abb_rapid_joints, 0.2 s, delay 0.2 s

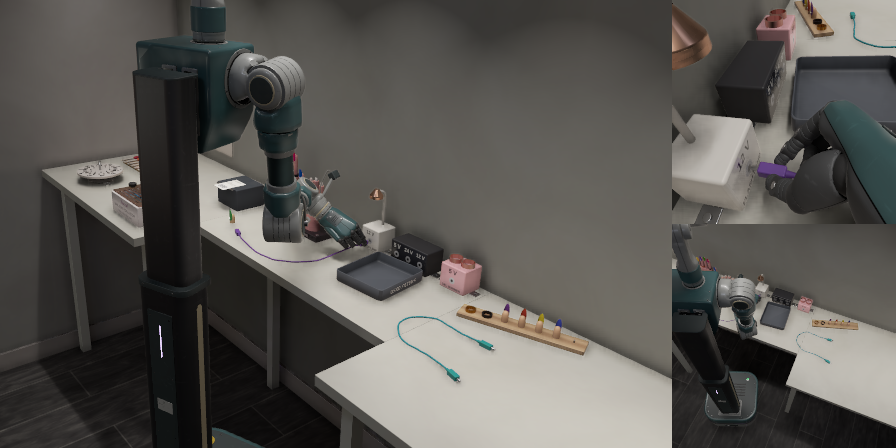R joints 6 0 -24 81 130 96 -27, 484 -189 37, 57 -30 -76, -46 -89 1, 2, tips 16 34 125, 16 58 126, 6 44 66, -10 41 59, -22 40 54. Torso joints 851. Base. Camera -1116 -942 823, 82 43 -38, 48 -88 4
MoveAbsJ [6.4,-0.1,-23.8,80.5,130.3,96.1,-26.9], vmax, fine, tool0;
g_MoveTo 2.1;
Set_thumb [16.0,34.1,124.5];
Set_index [15.8,58.2,125.6];
Set_middle [6.5,44.1,66.3];
Set_ring [-10.2,41.3,58.9];
Set_little [-21.9,40.1,53.5];
Set_torso [851.3];
Set_base [0.0,0.0,0.0];

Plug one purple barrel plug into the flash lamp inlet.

MoveAbsJ [6.2,0.3,-24.0,81.1,130.6,95.5,-27.7], vmax, fine, tool0;
g_MoveTo 0.0;
Set_thumb [16.1,40.4,122.4];
Set_index [17.0,52.7,124.1];
Set_middle [6.4,43.9,65.8];
Set_ring [-10.4,41.4,58.9];
Set_little [-21.5,40.1,53.6];
Set_base [-0.1,0.0,0.0];
